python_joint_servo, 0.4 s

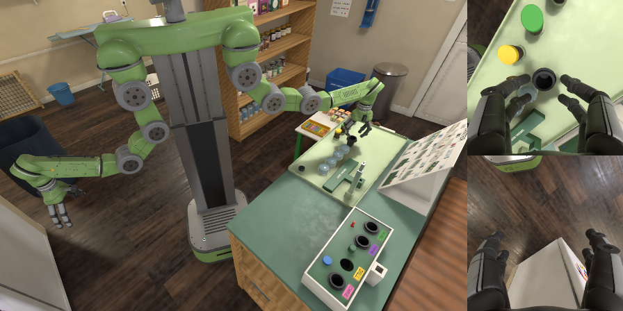R joints 75 -8 49 77 105 165 36, 188 -583 107, 0 0 -100, 100 -10 0, 126, tips 18 -74 147, 18 74 147, -18 74 147, -18 -74 147. L joints 90 40 24 33 140 119 -60, 83 779 90, 0 0 -100, 35 94 0, 46, tips 19 31 147, 18 -31 147, -18 -31 146, -18 31 146. Torso joints 689. Base. Camera 854 10 853, -72 11 -69, 22 97 -8
right.servo_j([1.300, -0.133, 0.848, 1.348, 1.832, 2.880, 0.629])
right.gripper.move(0.126)
right.move_thumb(0.018, -0.074, 0.147)
right.move_index(0.018, 0.074, 0.147)
right.move_middle(-0.018, 0.074, 0.147)
right.move_ring(-0.018, -0.074, 0.147)
left.servo_j([1.565, 0.690, 0.423, 0.570, 2.437, 2.074, -1.053])
left.gripper.move(0.046)
left.move_thumb(0.019, 0.031, 0.147)
left.move_index(0.018, -0.031, 0.147)
left.move_middle(-0.018, -0.031, 0.146)
left.move_ring(-0.018, 0.031, 0.146)
torso.move(0.689)
base.move(0.000, 0.000, 0.000)

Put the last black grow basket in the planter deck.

left.servo_j([1.564, 0.687, 0.411, 0.573, 2.447, 2.056, -1.042])
left.move_index(0.018, -0.031, 0.146)
left.move_middle(-0.018, -0.032, 0.147)
left.move_ring(-0.018, 0.032, 0.147)
